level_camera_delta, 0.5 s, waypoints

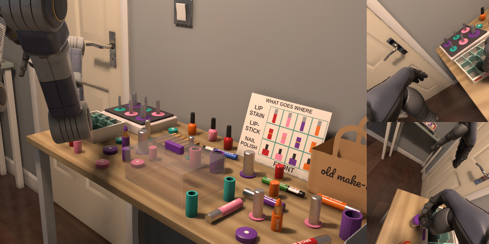R -374 428 1341, 1 100 0, -44 0 90, 7, tips 15 36 124, 24 57 125, 6 59 125, -10 40 61, -21 41 55. L -493 347 1492, 0 100 0, -70 0 -72, 96, tips 15 12 123, 21 -106 124, 4 -106 125, -13 -107 122, -28 -104 102. Base. Camera 539, 1 33 94, 100 -2 0

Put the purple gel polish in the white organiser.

R512481505500499500493t501506498i499497499m500498499r500501499l500500499 L500500500500500500500 B500500500
